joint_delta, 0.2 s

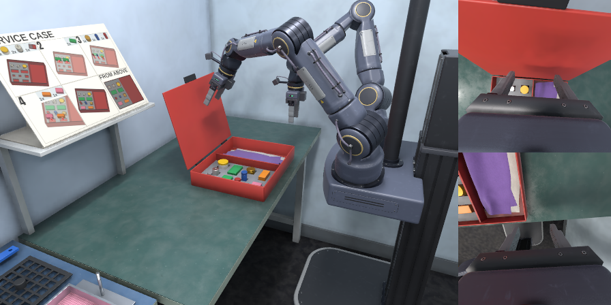R joints 18 18 35 120 -36 56 40, 363 -171 181, 0 1 -100, 0 -100 -1, 63. L joints -20 43 10 70 -46 55 44, 639 38 288, 50 1 -87, 0 -100 -1, 83. Torso joints 485. Base. Camera 7 1180 657, 40 -81 -42, -90 -43 -3

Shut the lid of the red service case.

R562458485506522499406505 L485482486487471475509507 B500500500
